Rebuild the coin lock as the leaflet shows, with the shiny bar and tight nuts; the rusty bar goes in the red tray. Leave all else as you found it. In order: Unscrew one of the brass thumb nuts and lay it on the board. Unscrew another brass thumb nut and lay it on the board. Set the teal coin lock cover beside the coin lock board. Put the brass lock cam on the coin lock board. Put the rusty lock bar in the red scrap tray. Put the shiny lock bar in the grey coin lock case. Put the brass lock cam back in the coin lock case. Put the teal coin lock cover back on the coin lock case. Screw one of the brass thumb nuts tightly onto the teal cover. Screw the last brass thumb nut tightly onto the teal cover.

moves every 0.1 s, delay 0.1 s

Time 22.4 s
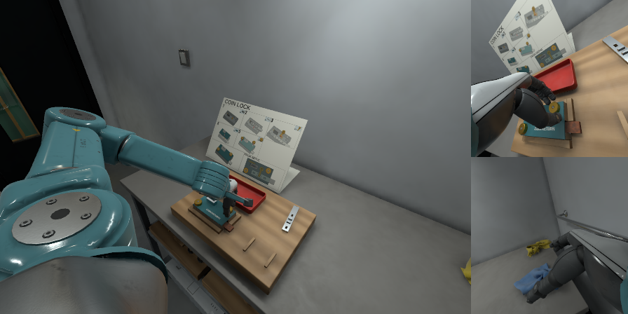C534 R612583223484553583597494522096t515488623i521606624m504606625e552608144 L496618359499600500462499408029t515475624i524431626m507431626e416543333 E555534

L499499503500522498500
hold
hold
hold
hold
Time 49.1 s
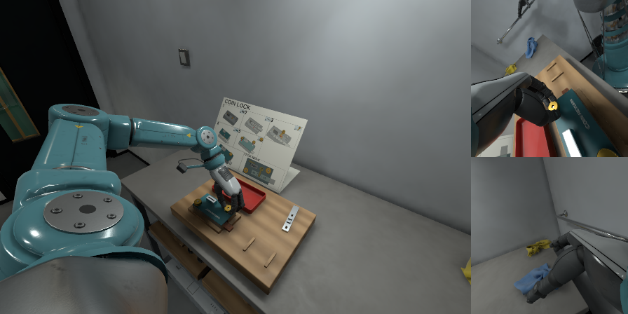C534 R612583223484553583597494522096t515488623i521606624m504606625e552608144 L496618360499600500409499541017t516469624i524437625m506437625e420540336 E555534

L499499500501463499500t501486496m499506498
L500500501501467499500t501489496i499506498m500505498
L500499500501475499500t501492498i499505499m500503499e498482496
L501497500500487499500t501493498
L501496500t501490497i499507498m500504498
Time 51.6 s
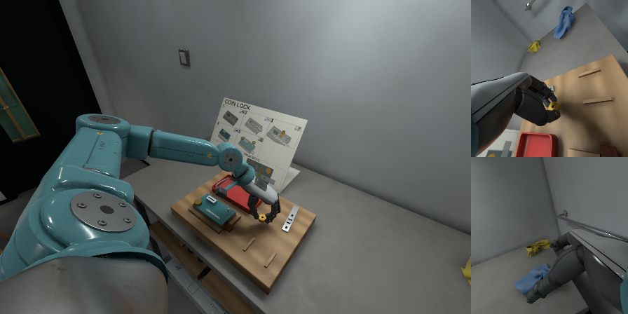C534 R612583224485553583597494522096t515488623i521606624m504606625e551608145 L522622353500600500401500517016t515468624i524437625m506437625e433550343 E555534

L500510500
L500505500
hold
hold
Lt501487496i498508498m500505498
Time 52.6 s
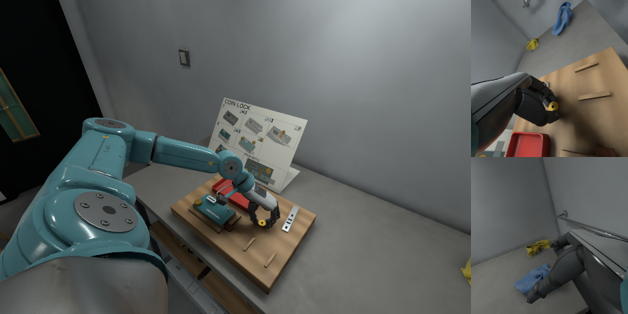C534 R612583224484553583597494522096t515488623i521606624m504606625e551608145 L522626353500600500401500517020t515471624i524435625m506435625e433551343 E555534

L494470501500505500500t500505500i500495500m500495500
L486470504500511501500t500505500m500496500
L473480509500521501500
L460492513500531501500
L452498515499538500500
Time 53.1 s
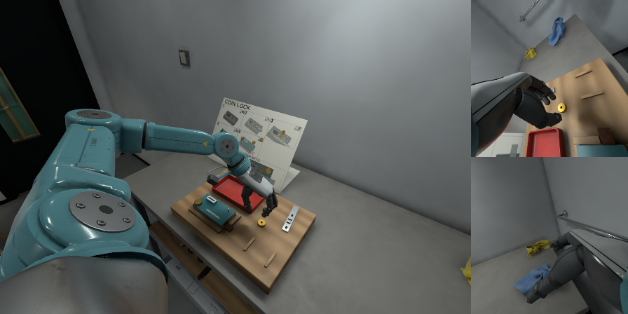C534 R612583224484553583597493522096t515488623i521606624m504606625e551608145 L513613356499600501408499538030t515476624i524430625m506431625e429545342 E555534

L448500516499542500500
L447501517499543500500
L447501517500543500500i499500500
L448501516500542501500
L450501515500539502500
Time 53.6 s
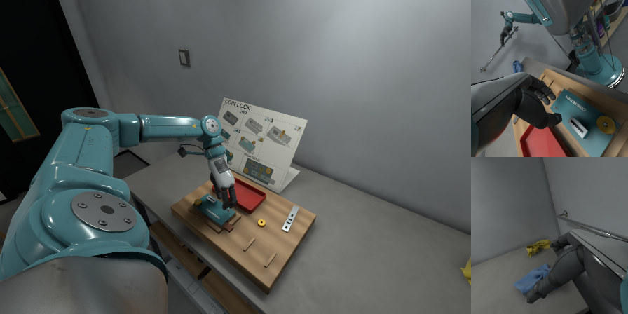C534 R612583224484553583597494522096t515488623i521606624m504606625e551608145 L486612364502600500458500591031t515476624i524430625m506430625e430546342 E555534

L460501512500532502500
L472501509500523501500
L485501505500513501500
hold
hold
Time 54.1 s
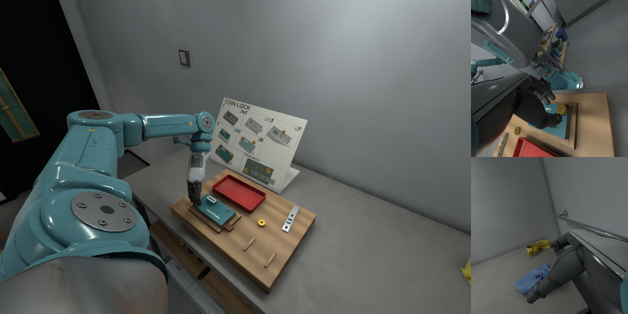C534 R613583224485553583597494522096t515488623i521606624m504606625e551608145 L471613368501600499500501600031t515476624i523430625m506430625e431547343 E555534

L500500500
hold
hold
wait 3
L499506500
L499511500
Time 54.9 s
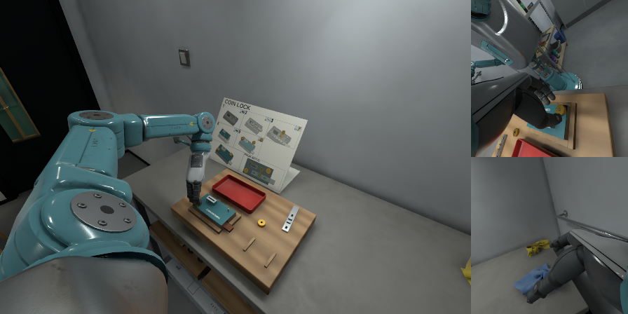C534 R612583224485553583597494522096t515488623i521606624m504606625e551608145 L471613369500600500500500600031t515476624i523430625m506430625e431547343 E555534

L500512500
L500509500
L500507500
L500507500
hold
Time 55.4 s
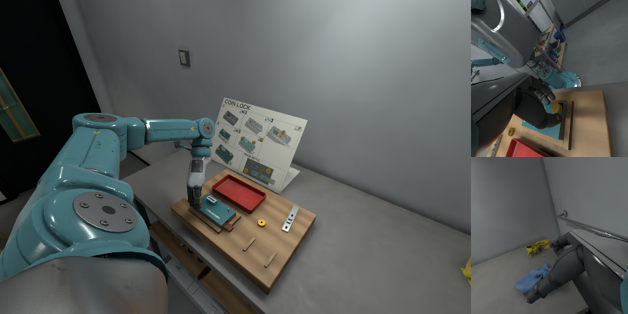C534 R612583224484553583597494522096t515488623i521606624m504606625e551608145 L471618369500600500500500600031t515476624i523430625m506430625e432549343 E555534

hold
hold
Lt500497500i500503500m501502500
Lt500495500i500505500m501504500
L500500500500499500500t500495500i500505500m500504500
L500500500500497500500t500496500i500505500m500505500
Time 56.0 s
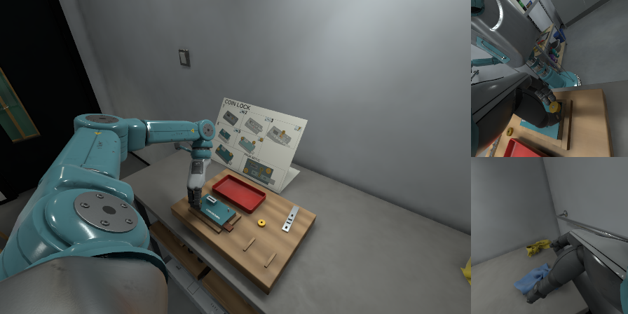C534 R612583224485553583597494522096t515488623i521606624m504606625e551608145 L471619369500600500500500600023t515472624i523434626m507434625e432549343 E555534

L500500500500489500500i500502500m500501500
L499500500500479500500t501490497i500505498m500504498
L499500500500470500500t502483494i499508497m499507497
L500500500500463500500t502482494i499509497m499508497
L500499500500460500500t503481494i498509497m499509497
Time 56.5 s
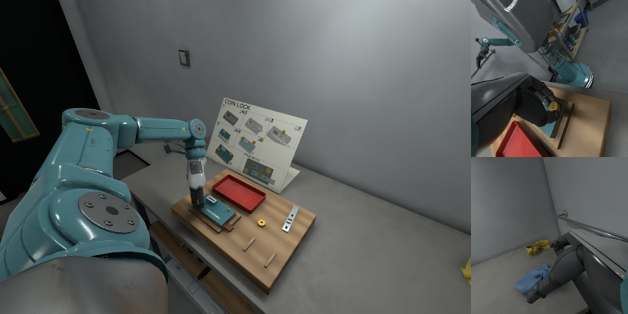C534 R613583224484553583597494522096t515488623i521606624m504606625e551608144 L471619368500600500459500591017t515468623i524437625m506436624e427543340 E555534

L500499500500460500500t503482494
L500499500500460500500t503480493i498511497m500510497e481476485
L500499500500462499500t502484495i499509497m500507497
L499499500500476499500t502481494i499510497m500508497
Lt502479492i498511496m500509496
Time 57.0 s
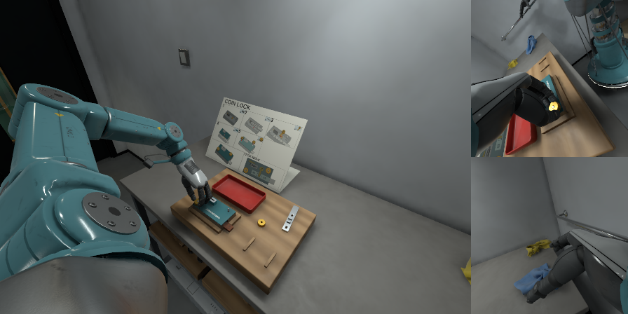C534 R612583223484553583597494522096t515488623i521606624m504606625e552608145 L470618368500600500412500548016t515468624i524437625m506437625e419532334 E555534

L500500500500499500500t502481493i498510497m500509496
Lt502486496i498508498m500507497
Lt502487496m500506497
Lt501493498i499504499m500503499
L500500500500501500500t500499500i500500499m500501500
L500499500501507500500t500501500i500499500m500499500
L500499501501516500500t500501500i500499500m500499500
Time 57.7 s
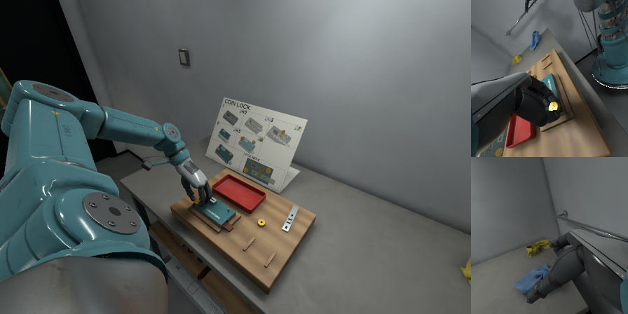C534 R612583223485553583597493522096t515488623i521606624m504606625e552608145 L470618368500600500412500548019t514469624i524436625m506436625e419532334 E555534

L501499501500530500500t500502500i500498500m500498500
L501500500500544500500
L501501500500554500500
L500501500500557501500
L501500501500558501500t500501500
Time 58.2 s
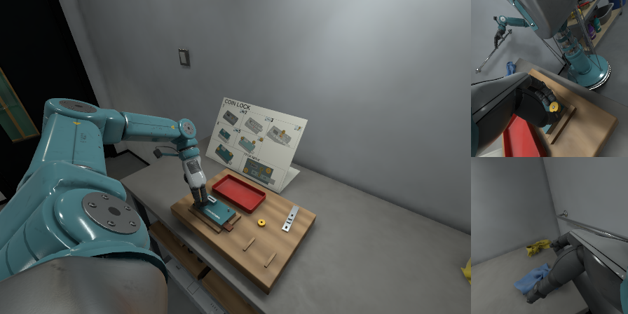C534 R612583223485553583597494522096t515488623i521606624m504606625e552608144 L471618368501600500465500594023t515471624i524433625m506434625e428545341 E555534

L501500500500558501500
L501500500500558501500
L501500500501558501500t500501500e513506505
L501501500501545500500m500499500
L501500500500523500500t501501500
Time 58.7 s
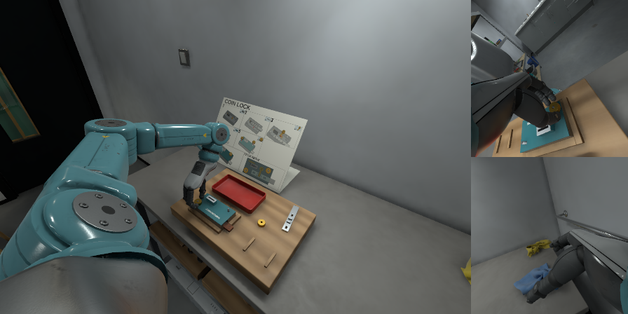C534 R612583223485553583597493522096t515488623i521606624m504606625e552608144 L471618368500600500563500578024t514472624i524433625m506434625e437552345 E555534

hold
Li500499500
Lt500501500
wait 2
Lt500496500i500504500m500504500
hold
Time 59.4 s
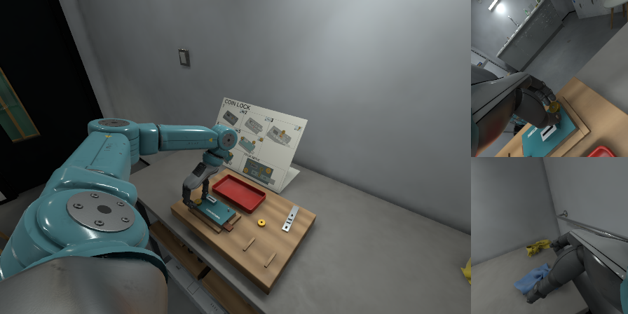C534 R612583223484553583597494522096t515488623i521606624m504606625e552608145 L471618369500600500571500571025t515473624i524433625m506433625e437552345 E555534

L500501500500499500500t500499500i500499500m500501500
L500501500500497500500t500496499i499501500m500502499
L500500500500489500500t501489497i499505499m500505498
L500500500500478500500t501488496i499506498m500506497
L499500500500463500500t501491498i500504499m500504498
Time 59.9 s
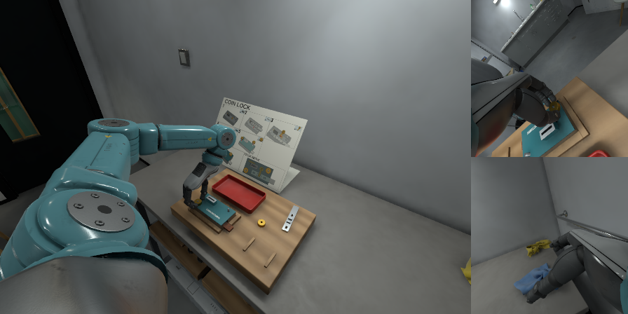C534 R612583223484553583597494522096t515488623i521606624m504606625e552608145 L471618368500600500558500581018t515469623i524436625m506436625e437552345 E555534

L499500500500450500500t501490497i499504498m500505498
L499499500500444500500t502490497i499504499
L499499500500443500500t502487496i499505498m500506498
L499499500500443500500t503486495i499506498
L499499500500442499500t503484495i499507498m500507497
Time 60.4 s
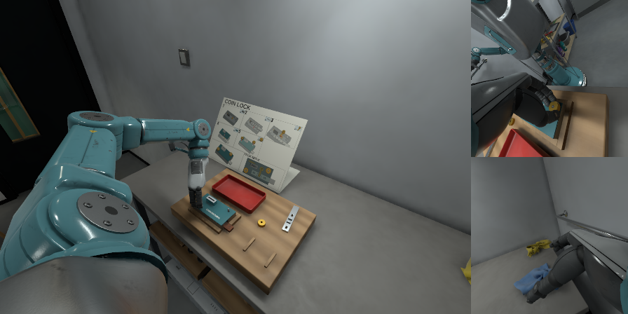C534 R612583223484553583597493522096t515488623i521606624m504606625e552608144 L471618368499600500466500594017t515468623i524436624m506436624e428544341 E555534

L500499499500442499500t503483495i499509498m499509497
L500499499500446500500e476469481
L499499500500466500500
L500500500500487499500
L500500500
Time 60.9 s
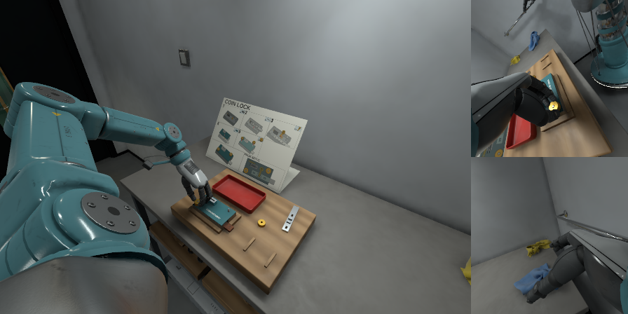C534 R612583224485553583597493522096t515488623i521606624m504606625e552608145 L470618369499600500412500547016t515468623i524436625m506437625e418532334 E555534

hold
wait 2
Lt501488496i498507498m500506498
L500500500500503500500t500496499i499502499m500502499
L500499500500511500500t500501500i500499500m500499500
L501499500500522500500t500501500m500499500
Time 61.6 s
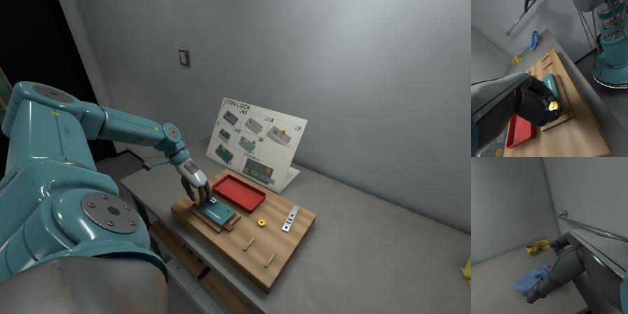C534 R612583224484553583597494522096t515488623i521606624m504606625e552608145 L470618369500600500414500550018t515468624i524435625m505436625e419533335 E555534

L501499500500537500500t500502500i500499500m500498500
L501500500500550500500i500499500
L500501500500556500500
L500501500500558501500
L501500500500558501500
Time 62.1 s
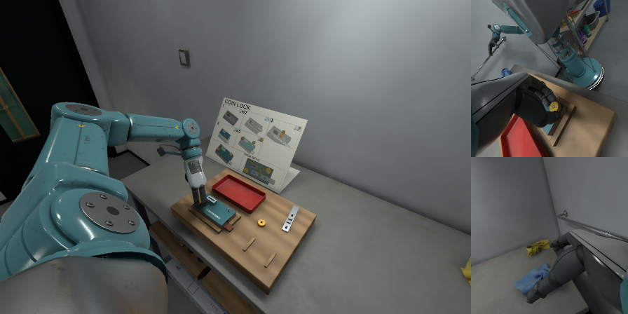C534 R612583224485553583597494522096t515488623i521606624m504606625e551608145 L471618368501600500475500597022t516471624i524433625m505434625e430547342 E555534

L502500500500558501500i500501500
L502500500500558500500
L501501500500554500500
L500501500501534501500t500501500i500499500
L500500500501513501500
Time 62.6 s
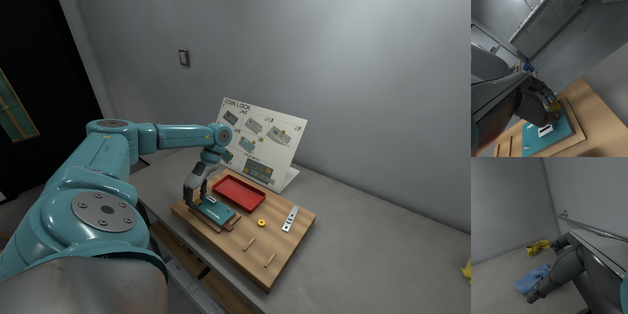C534 R612583224485553583597494522096t515488623i521606624m504606625e551608145 L471618368501600499567500574022t516471624i524434625m505434625e437552345 E555534

L500500500
hold
Lt500501500m501499500
hold
Lt500499500i500502500m501502500
Lt500499500i500501500m500501500
Lt500493499i499504499m500504499
L500500500500499500500t501486496i499507498m500507497
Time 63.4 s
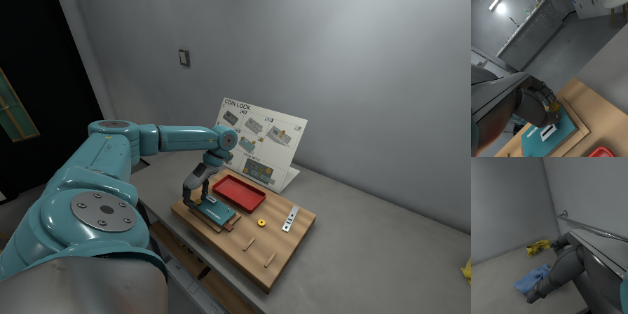C534 R612583224484553583597494522096t515488623i521606624m504606625e552608145 L471618368500600500571500571022t515471624i524434625m506434625e437552345 E555534

L500500500500497500500t501485496i499507498
L500500500500489500500m499507498
L500500500500479500500t502486495i499507498m499508497
L499500500500463500500t502485495m499509497
L499500500500450500500i499508498
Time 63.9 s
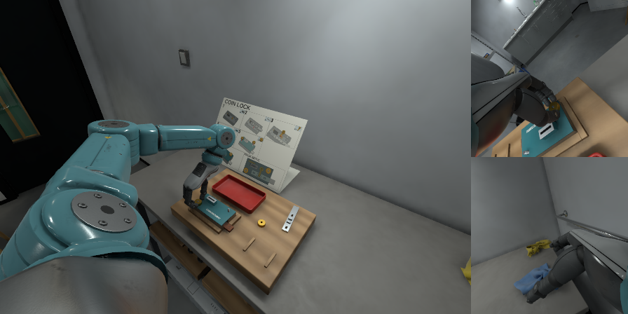C534 R612583224484553583597494522096t515488623i521606624m504606625e551608145 L471618369500600500553500585017t516468623i524436625m506436625e436552345 E555534

L499500500500444499500t501484495
L499500500500443499500t501483495i498508498m500509497
L500500500500443500500
L500500500500443500500
L500500500500442499500e473467482
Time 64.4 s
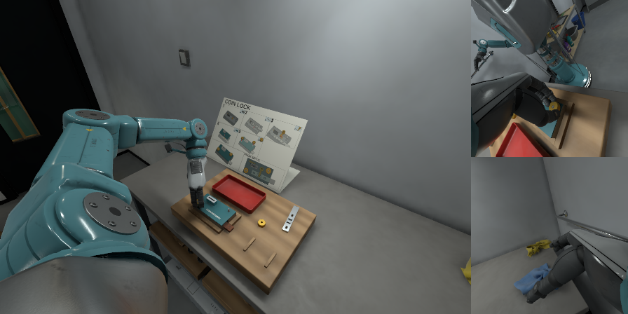C534 R613583224484553583597493522096t515488623i521606624m504606625e552608145 L471618369499600500456499590017t516468624i523436625m506436625e425541339 E555534

L500500500500446499500
L500500500500466499500
L500500500500487499500
hold
hold
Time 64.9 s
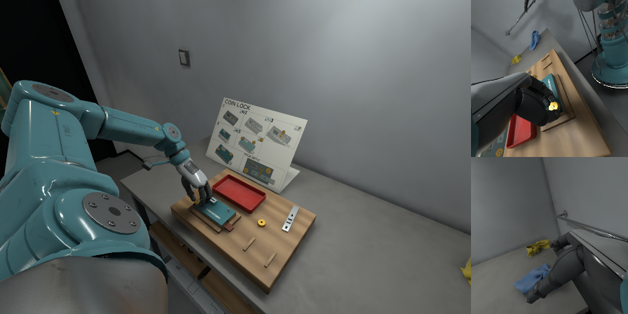C534 R612583224484553583597494522096t515488623i521606624m504606625e551608145 L470618368500600500412500547017t516468624i523436625m506436625e418532334 E555534

hold
L500500500500501500500t500492498i500504499m500504499
L500500500500503500500t500501500i500501500m500501500
L501500501500511500500i500499500m500499500
L501500501500522500500t500501500i500498500m500498500
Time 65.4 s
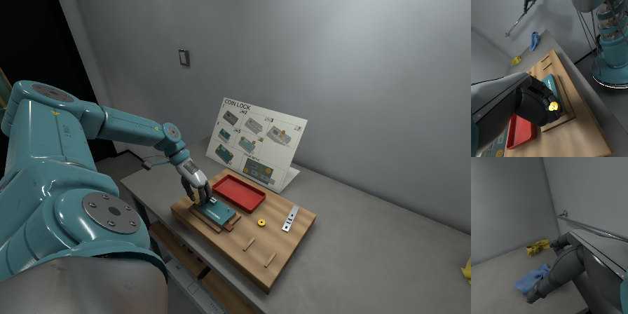C534 R612583224485553583597493522096t515488623i521606624m504606625e552608145 L471618368500600500415500553020t516470624i524435625m506435625e419533335 E555534

L500500500500538500500t500501500i500498500
L501500500500550500500
L501500501500556501500
L501500501500558501500i500501500
L501500500500558501500
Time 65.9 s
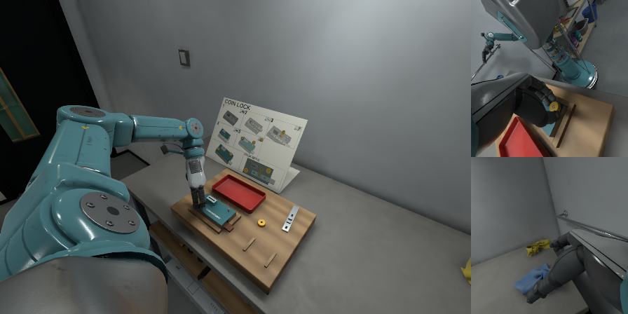C534 R612583224485553583597494522096t515488623i521606624m504606625e552608145 L471618368501600500485500599022t516471624i524433625m506434625e430547342 E555534

L501500500500558501500t500501500
L501501500501558501500
L501501500501554500500
L501501499500534500500
L500500500500513501500
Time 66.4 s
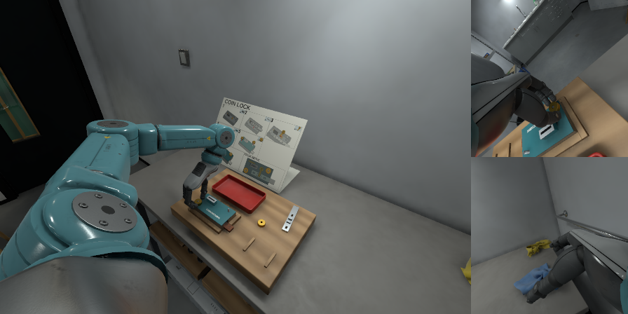C534 R612583224485553583597494522096t515488623i521606624m504606625e551608145 L471618368501600500569500572023t516472624i524434625m506434625e437552345 E555534

hold
Lm500499500
Li500499500
Lt499500500i500501500m500501500
Lt500495499i500503499m500504499
L500500499500499500500t499499500i500502500m500502500
Lt500497499m500502499
L500500500500494500500t501490497i499505499m500505498
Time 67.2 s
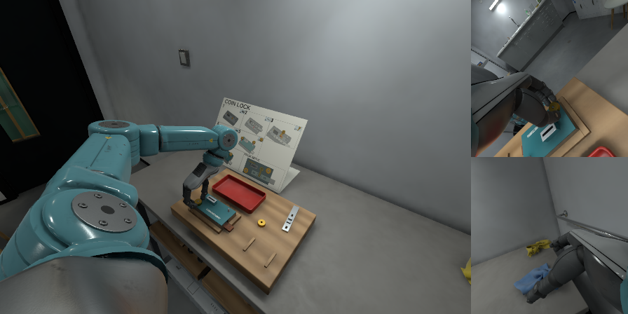C534 R612583224484553583597494522096t515488623i521606624m504606625e552608145 L471618368500600500570500571021t516471624i524435625m506435625e437553345 E555534

L500500500500484500500t501482494i499509497m500509496
L500500500500470500500t501482494
L499500500500456499500i498509497m500508497
L499500500500447499500
L499500500500443500500t503483495
